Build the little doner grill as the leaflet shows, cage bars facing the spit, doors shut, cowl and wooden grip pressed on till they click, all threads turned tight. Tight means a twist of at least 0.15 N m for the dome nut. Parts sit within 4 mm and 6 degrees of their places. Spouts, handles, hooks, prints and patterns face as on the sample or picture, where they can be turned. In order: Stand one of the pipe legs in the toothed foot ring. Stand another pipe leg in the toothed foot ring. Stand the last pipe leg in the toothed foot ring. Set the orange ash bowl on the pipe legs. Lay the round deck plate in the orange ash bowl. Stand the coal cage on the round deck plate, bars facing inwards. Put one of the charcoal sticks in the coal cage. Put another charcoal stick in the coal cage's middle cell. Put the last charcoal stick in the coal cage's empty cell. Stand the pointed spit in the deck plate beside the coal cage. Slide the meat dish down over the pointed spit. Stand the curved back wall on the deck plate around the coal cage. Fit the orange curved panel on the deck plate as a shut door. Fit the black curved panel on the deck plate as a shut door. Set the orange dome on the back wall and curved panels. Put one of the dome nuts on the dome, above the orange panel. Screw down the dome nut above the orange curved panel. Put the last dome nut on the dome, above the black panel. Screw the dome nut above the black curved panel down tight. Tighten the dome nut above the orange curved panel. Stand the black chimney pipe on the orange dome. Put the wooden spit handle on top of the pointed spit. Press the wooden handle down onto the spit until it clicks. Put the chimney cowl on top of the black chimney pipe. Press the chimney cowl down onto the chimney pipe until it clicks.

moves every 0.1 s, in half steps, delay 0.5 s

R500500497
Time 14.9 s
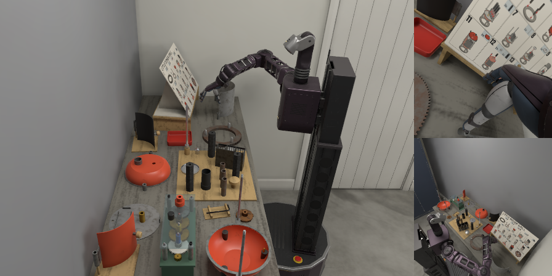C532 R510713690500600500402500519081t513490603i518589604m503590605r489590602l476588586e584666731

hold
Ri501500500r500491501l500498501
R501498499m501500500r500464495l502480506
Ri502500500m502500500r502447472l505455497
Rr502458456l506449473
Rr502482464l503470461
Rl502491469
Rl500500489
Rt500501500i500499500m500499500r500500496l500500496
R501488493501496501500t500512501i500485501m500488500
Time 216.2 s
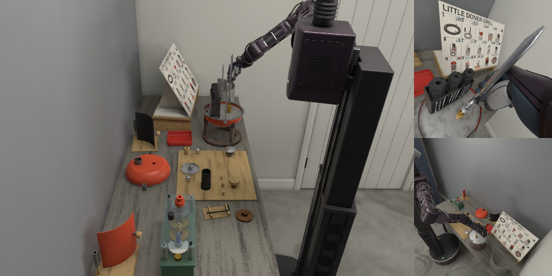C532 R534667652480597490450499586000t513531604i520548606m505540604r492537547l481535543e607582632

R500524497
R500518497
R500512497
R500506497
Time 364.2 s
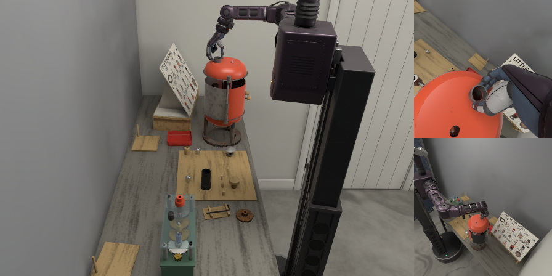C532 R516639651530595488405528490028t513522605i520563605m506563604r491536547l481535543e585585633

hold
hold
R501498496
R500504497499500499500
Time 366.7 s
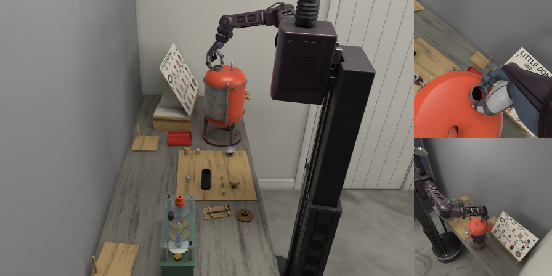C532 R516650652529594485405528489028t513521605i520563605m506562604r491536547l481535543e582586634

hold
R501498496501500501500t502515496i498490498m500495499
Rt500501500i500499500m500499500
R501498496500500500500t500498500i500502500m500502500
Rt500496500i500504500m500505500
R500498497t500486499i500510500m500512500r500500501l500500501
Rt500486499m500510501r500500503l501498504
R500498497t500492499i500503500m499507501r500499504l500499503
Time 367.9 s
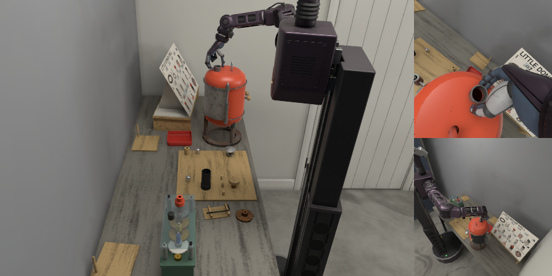C532 R516650652529595485404527489046t513512605i520571605m506569604r491536548l481535544e583586634

R500498497m500507501r500500502l500500501
R500490497l500500501
R499480496m500506501
R497470497m500501500
R499464496m500494500
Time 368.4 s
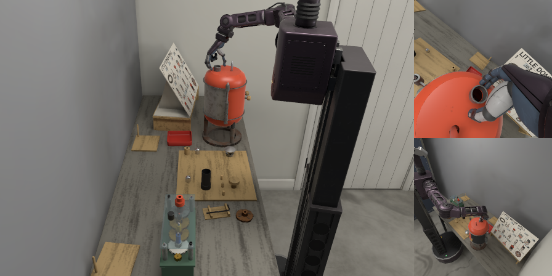C532 R516649652529595485404527489051t513508604i520571605m505572604r492534554l482533549e583586634

R501466496m500493500
R500476497
R500488497
hold
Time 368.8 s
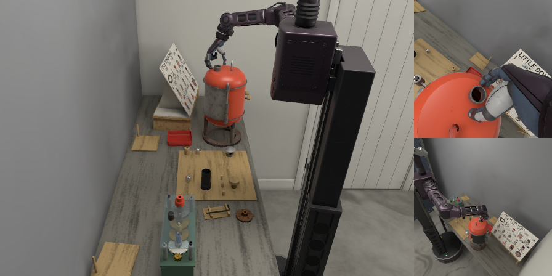C532 R516647652529595485404527489054t513508604i520571605m505578606r492534555l482533550e583586634

hold
hold
hold
R499500499
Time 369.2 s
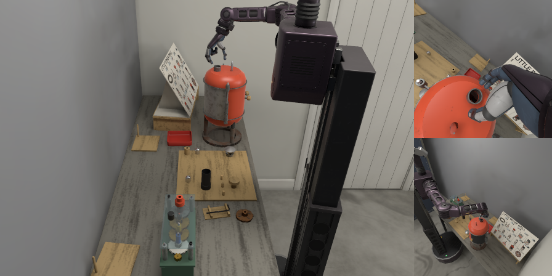C532 R516641651529595485404528489051t513508604i520571605m505572606r492534555l482533550e584586633

hold
hold
R500500497
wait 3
Rt500498501i499503501m500495498
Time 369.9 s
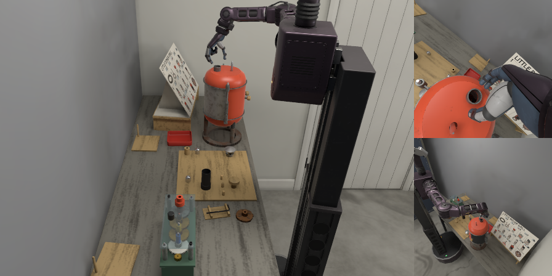C532 R516641652529594485404528489051t513508604i520571605m505571606r492534555l482533550e584586633

Rt500493501i497509501m499484491
Rt500487500i495514499m499469474
Rt500485499i494514498m500474467
Rt500489498m501485469
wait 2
Rm500499498
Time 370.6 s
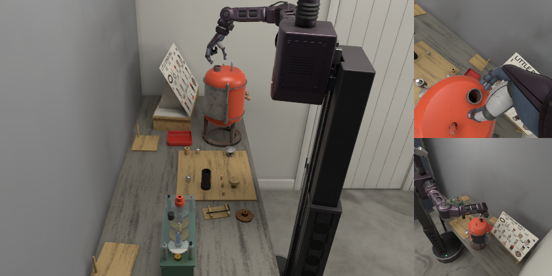C532 R516641652529594485404528489052t513505605i519575606m505564602r492534555l482533550e584586633

hold
R496498490t500515501i500490501
R490498476503502500500t500517501i500489501
R482504456504502499500t500514501i500486501
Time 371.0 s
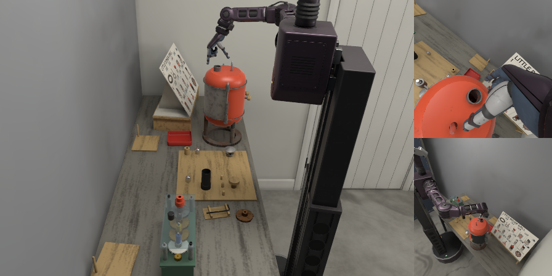C532 R516641652529594485404528489060t513490603i513589604m505537565r492534555l482533550e584586633

R474520435506500497500t500513500i500487500
R469538421504500496500t500507500i500487500
R464552414t500505500i500495500
R463558410t500503500i500496500
R466562410500500500500t500502500
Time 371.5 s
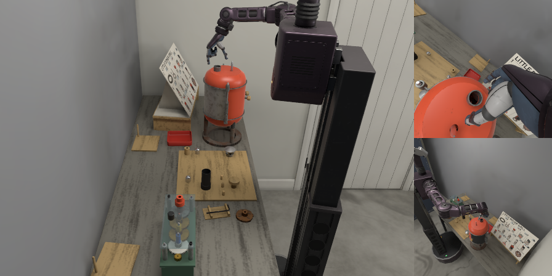C532 R515641650529595485404528490044t513501604i513580605m505536563r492534555l482533550e584586633

R469564412t500500499
R470566414501500501500t501510498i501488498m500500498r500500499l501500499
R470566414t500505500i500495500m500500499r500501500l501500500e442514496
R472566415503502503500t500499501i500502501r500500501e439514493
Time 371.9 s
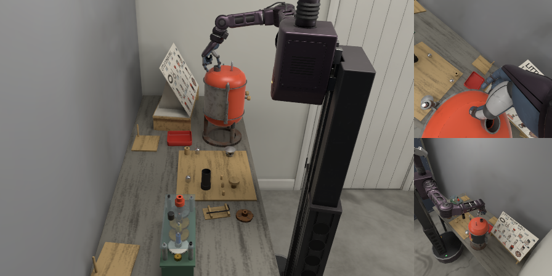C532 R509648636531594488405530491026t513512605i513566605m505536563r492534555l482533550e581586634

R472566415501502504500i499506501m500500501r500500501l500500501e435520489
R474570415501502504500
R477572415501502507500t500499500
R479574417503502508500
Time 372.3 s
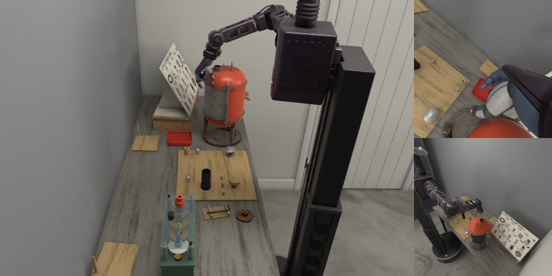C532 R503661618531594488405530491020t513516604i513561605m505536562r492534555l482533549e572589634

R477572418503502508500
R479574419503502508500
R480576418504502510500
R483576421504502513500
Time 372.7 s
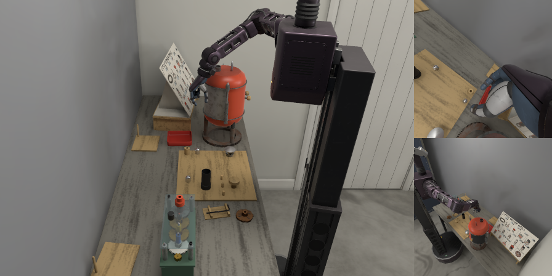C532 R497675602529595489405529492022t513515605i513563606m505536562r492534556l482533550e559593631

R484578422506504514500
R486578424506504514500e477582443
R487580425507504516500e481582436
R489582426507504518500e491584429
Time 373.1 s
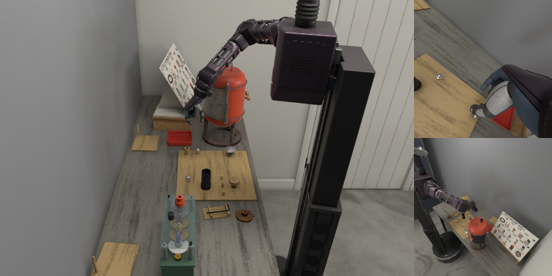C532 R492691585525596491403524494022t513515605i513563605m505536562r492534556l482533550e547604625

R490582431507506518500e501584425
R493576439509506517500e507576425
R496566453507504516500e508564432
R499550470506502511500
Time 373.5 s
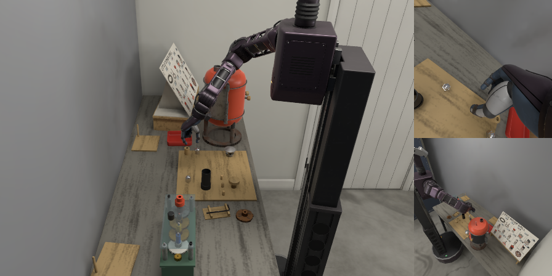C532 R488707569516598493401516496022t513515605i513563605m505536562r492534556l482533550e540620615

R500532483504502507500
hold
hold
R499500499
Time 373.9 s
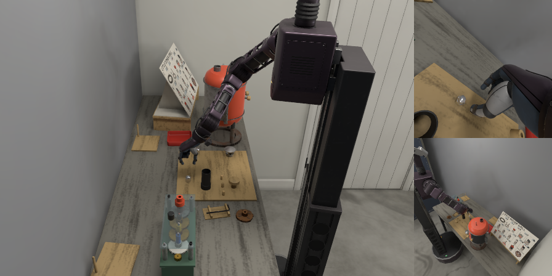C532 R486723556505600497400505500022t513515605i513563605m505536562r492534556l482533550e539637600

hold
hold
hold
hold
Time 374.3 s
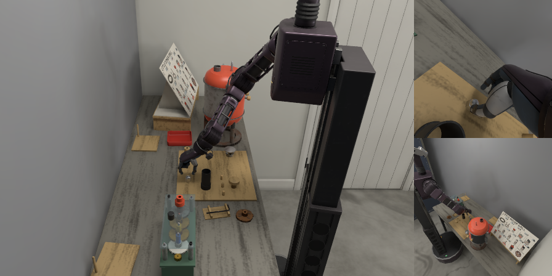C532 R486730551500600500400500501022t513515605i513563605m505536562r492534556l482533550e541643592

hold
R501500501
hold
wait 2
R500500500500504500500
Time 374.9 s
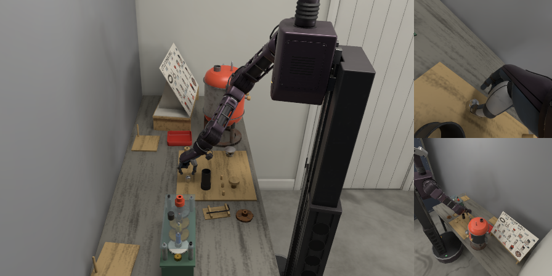C532 R485730551500600500400500501022t513515605i513563605m505536562r492534556l482533550e541643592

R501502501500510500500
R503506506500518500500
R504510507500522500500
R503512508500524500500
R501516507499520499500
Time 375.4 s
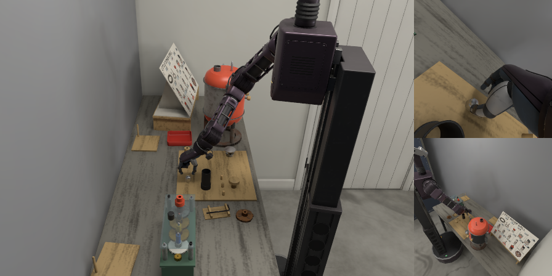C532 R485731552500600500400500501022t513515605i513563605m505536562r492534556l482533550e541643592

R501524504500514500500
R501532501
R501534499500502500500
R500528497
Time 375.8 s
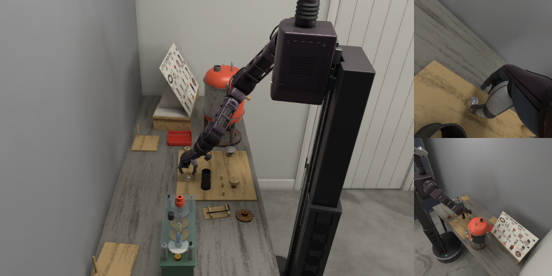C532 R486732553500600500401500512022t513515605i513563605m505536562r492534556l482533550e542645591

R500516497
hold
hold
hold
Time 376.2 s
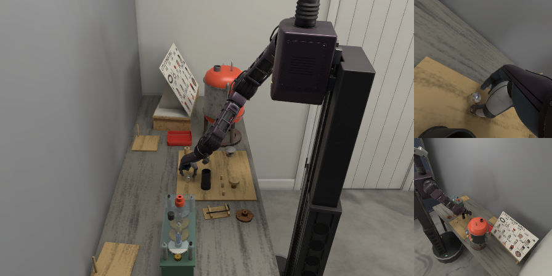C532 R486737554500600500402500522022t513515605i513563605m505536562r492534556l482533550e543648587

Rt500506500i500494500
hold
Rt500505500i500494500
Rt500505500i500494500
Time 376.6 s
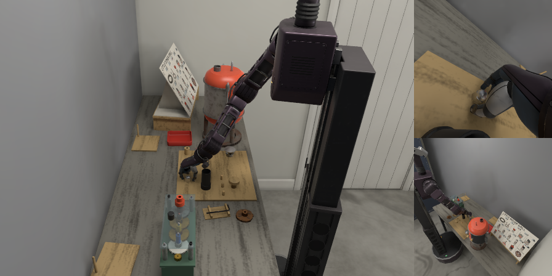C532 R486740554500600499403500522022t513515605i513563605m505536562r492534556l482533550e543649583

Rt500504500i500494500
Rt500504500i501494500
Rt500502499i501496499
Rt500508497i501491497m500500498r500500498l500500499
Rt501514496i502486495m500500497l500500498
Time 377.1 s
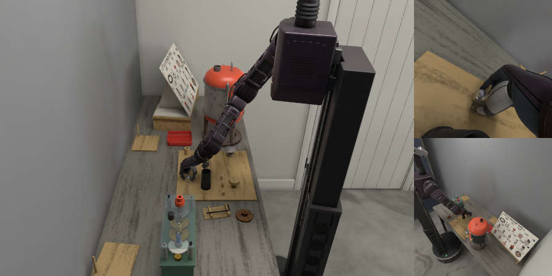C532 R486740554500600500403500522014t513521605i513558606m505536562r492534556l482533550e543649583

R501500499t501516495i502486495r500500497l501500498
Ri502486495m500500497l501500498
Rr500500498l501500498
Rt502515496m500500497r500500498l500500498
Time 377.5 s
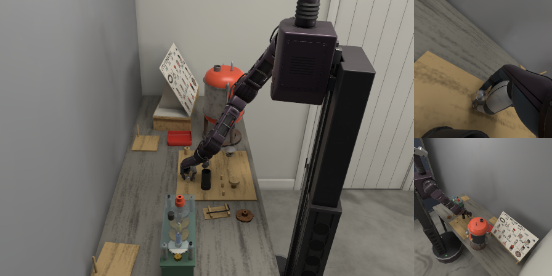C532 R486740554500600500403500522010t513522605i513554606m505536562r492534556l482533550e543649583

Rr500500498l500500498
hold
R500496497m500500497r500500498l500501498
R501486499
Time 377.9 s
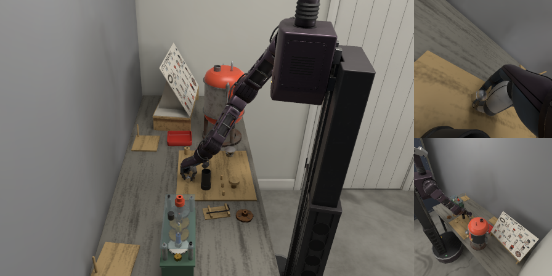C532 R486740554500600500403500522008t513524604i513553605m505536559r492534553l483533548e543649583

R500472500e494486525
R500468500m500501499r500501498l500501499
R500472497
R500482497
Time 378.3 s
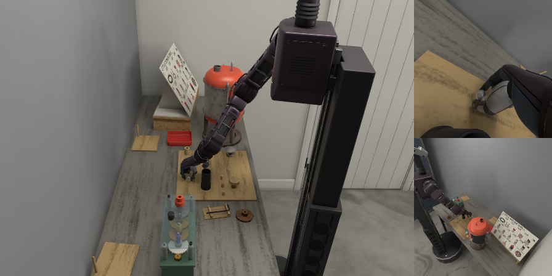C532 R486740554500600500403500522008t513524604i513553605m505536556r492533550l482533545e543649583

hold
R501498499m500500499r499501499l500501499
hold
hold
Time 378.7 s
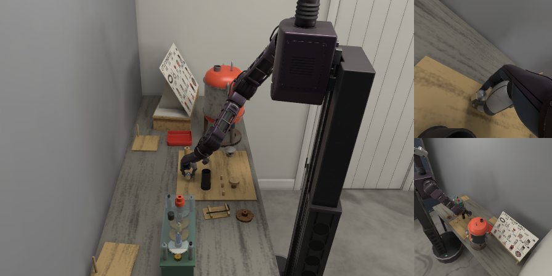C532 R486735555500600500403500522009t513524604i513553605m505537554r492534548l482534544e543647587

R500486500500494500500
R501470504500486497500
R503446511501478496500
R507428521501470493500e490442572
R511414531501464493500e490426583
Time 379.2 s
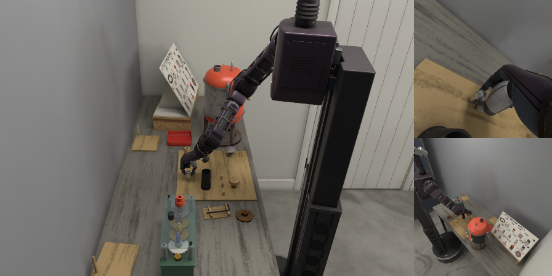C532 R486734554500600500403500522009t513524604i513553605m506537553r491535547l482536543e543646589

R514406540500462492500e495416585
R517402542501462490500e502408581
R518398547503460492500e504400575
R519398549503460492500
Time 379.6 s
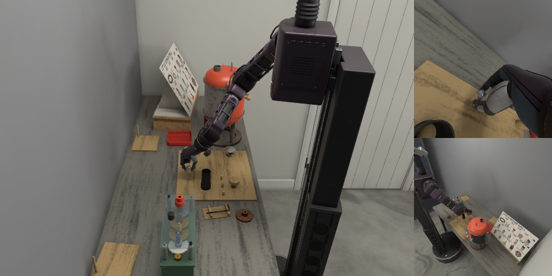C532 R487726556502600500401502511009t513524604i513553605m506537552r491535547l482536543e542643595

R519400549503462492500
R519400549504462493500
R520400551504462493500
R520400554504462493500
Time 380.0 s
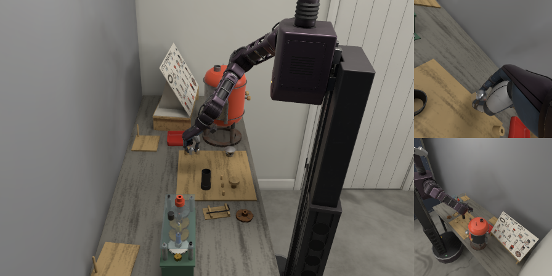C532 R490708565507600503401508485009t513524604i513553605m506537552r491535547l481536543e542627611

R519400552504462493500
R517406548506464494500
R517418542506468494500
R513436532504476496500
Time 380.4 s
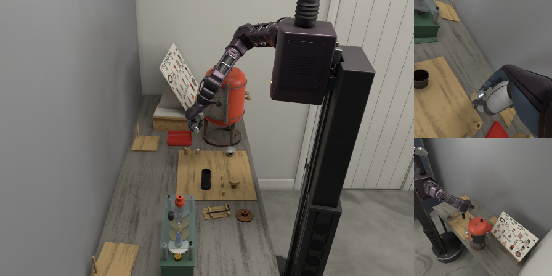C532 R494688575510599508409513460009t513524604i513553605m506537552r491535547l481536543e545606624

R507456521503484497500
R501478510501492499500
R500492503
hold
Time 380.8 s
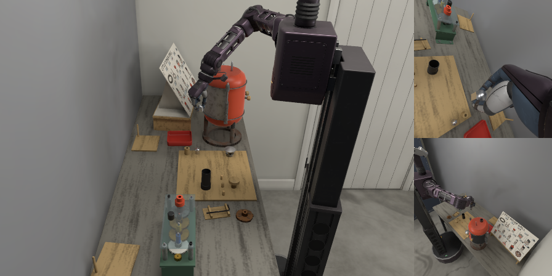C532 R497669586511598514423518439009t513524604i513553605m506537552r491535547l481536543e553589630

R500498497501500499500
hold
hold
R500500497 B497498504
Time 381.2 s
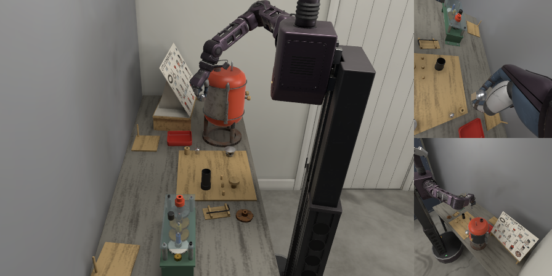C532 R499661590511598516429519432009t513524604i513553605m506537552r491535547l481536543e559584632

B486494514
B472488529
B459481543
B451476551
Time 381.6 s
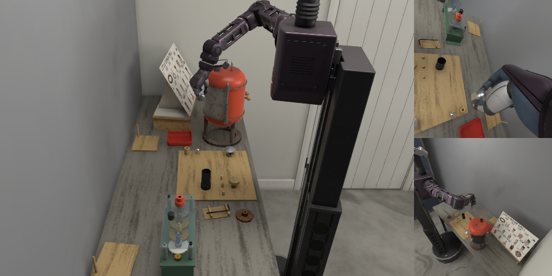C532 R499661590512598517430520432009t513524604i513553605m506537552r491535547l481536543e559584632

B447474555
B450476553
B456479547
B468485535
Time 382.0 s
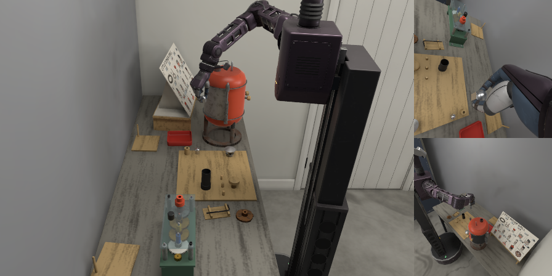C532 R501661587511598517434521428009t513524604i513553605m506537552r491535547l481536543e560584632

B482492520
hold
hold
hold
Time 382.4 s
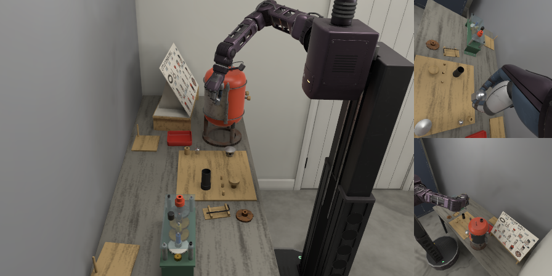C532 R516661581508598519445520419009t513524604i513553605m506537552r491535547l481536543e564584633

hold
hold
hold
hold
